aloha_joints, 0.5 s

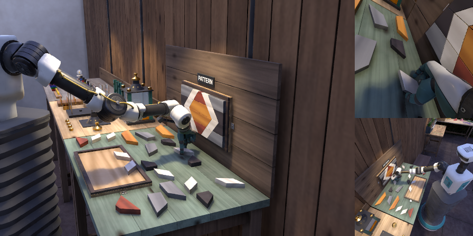R joints 34 38 44 56 -55 -43, 525 -557 24, 3 0 -100, 99 13 3, 31, tips 15 14 124, 15 78 126, 6 43 74, -10 40 66, -21 39 59. Torso joints 460. Base. Camera -958 -1132 622, 89 36 -27, 38 -93 -1
[0.598, 0.666, 0.770, 0.978, -0.958, -0.753, 0.32, 0.015, 0.014, 0.124, 0.015, 0.078, 0.126, 0.006, 0.043, 0.074, -0.010, 0.040, 0.066, -0.021, 0.039, 0.059, 0.460, 0.000, 0.000, 0.000]

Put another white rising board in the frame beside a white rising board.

[0.593, 0.666, 0.774, 0.977, -0.957, -0.750, 0.23, 0.015, 0.021, 0.124, 0.015, 0.067, 0.125, 0.006, 0.043, 0.074, -0.010, 0.040, 0.066, -0.021, 0.039, 0.059, 0.460, 0.000, 0.000, 0.000]
